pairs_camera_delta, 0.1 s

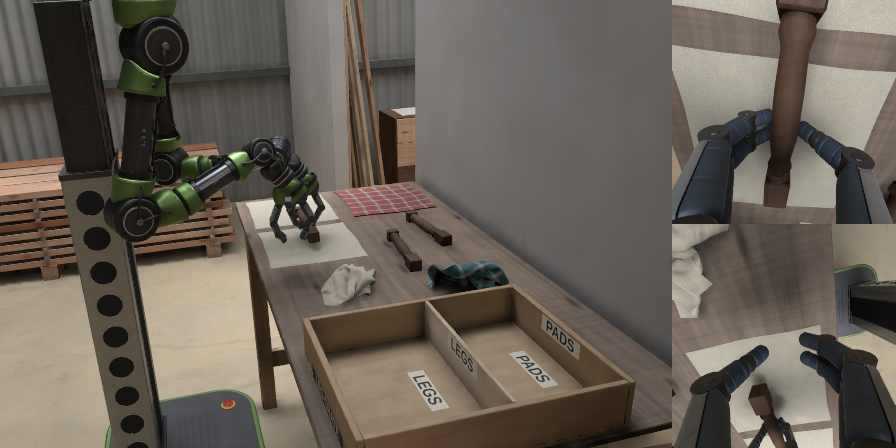R -113 28 1628, 5 94 35, -99 8 -9, 33, tips 0 -26 146, 12 25 147, -12 25 147. L -90 -6 1864, 4 94 35, 97 -13 22, 24, tips 0 21 145, 12 -19 147, -12 -20 147. Base. Camera 685, -4 -94 -35

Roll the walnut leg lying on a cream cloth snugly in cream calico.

R: position x=+0 y=+0 z=+0 grip=-1 thumb thumb_x=+0 thumb_y=+0 thumb_z=+0 index index_x=+0 index_y=+0 index_z=+0 middle middle_x=+0 middle_y=+0 middle_z=+0 | L: position x=+16 y=+12 z=-34 rotation rx=-0.2 ry=+0.1 rz=-0.1 grip=-15 thumb thumb_x=+0 thumb_y=-17 thumb_z=-6 index index_x=+0 index_y=+14 index_z=-5 middle middle_x=+0 middle_y=+15 middle_z=-5 | base forward=+0 left=+0 turn_left=+0.0
